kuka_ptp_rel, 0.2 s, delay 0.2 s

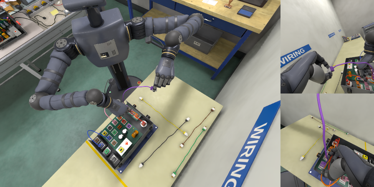R joints 83 34 -77 109 83 -69 46, 465 1 153, -33 16 -93, 79 59 -18, 24, tips 15 20 124, 15 75 124, 6 43 73, -10 41 63, -21 39 57. L joints 98 72 -73 125 81 -44 39, 508 169 348, 35 -44 -83, -78 36 -52, 5, tips 15 -32 124, 16 -58 126, 6 -45 62, -10 -43 56, -22 -42 51. Torso joints 650. Base. Camera 762 62 862, -44 6 -90, 30 95 -8

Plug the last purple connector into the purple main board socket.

R: PTP_REL {A1 1.74, A2 0.40, A3 1.46, A4 -0.73, A5 1.79, A6 -1.64, A7 -1.03}
R: GRIP(25.2)
R: SET_index({index_x 0.3, index_y -0.9, index_z 1.1})
R: SET_ring({ring_x 0.0, ring_y -0.4, ring_z 1.3})
L: PTP_REL {A1 -2.08, A2 -5.16, A3 0.45, A4 -6.77, A5 9.93, A6 -1.99, A7 -6.87}
L: GRIP(0.0)
